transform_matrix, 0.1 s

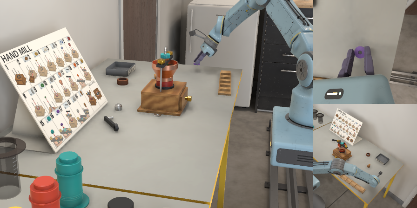R 527 -495 806, 56 17 -81, 29 -96 0, 25. Base. Camera 230 1432 1312, 23 -91 -35, -97 -25 2
matrix: 0.776 0.290 0.560 0.527 0.235 -0.957 0.169 -0.495 0.585 0.001 -0.811 0.806; gripper: 0.025
base: 0.000 0.000 0.000

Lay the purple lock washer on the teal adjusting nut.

matrix: 0.763 0.336 0.552 0.531 0.274 -0.942 0.195 -0.443 0.586 0.003 -0.811 0.832; gripper: 0.000
